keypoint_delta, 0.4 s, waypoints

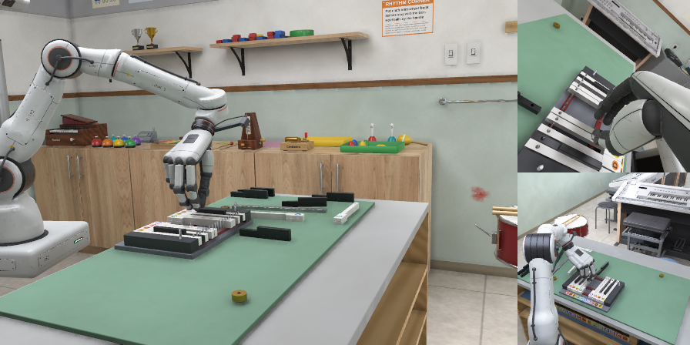R -175 295 1293, 0 100 -6, -44 -6 -89, 18, tips 22 47 176, 34 86 178, 9 86 178, -14 57 92, -30 56 82. Base. Camera 387, -1 17 99, 100 4 0

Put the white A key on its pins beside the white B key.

R501499500501500504498499496t500497500i500503500m500503500r499500501l501499503
